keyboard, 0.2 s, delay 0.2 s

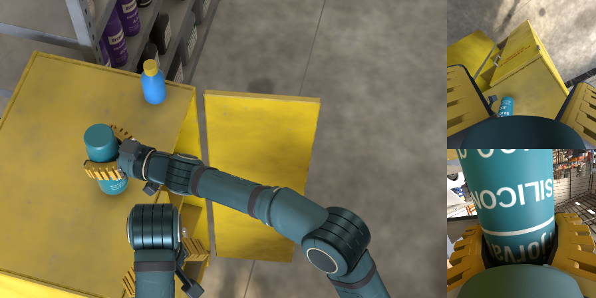R -277 1344 718, -91 18 38, -39 0 -92, 61. L -118 1208 412, 0 100 0, -87 0 -49, 87. Camera 2702, -2 88 47, 100 2 0

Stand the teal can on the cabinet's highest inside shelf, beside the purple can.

R> d1 r1 s1 x18
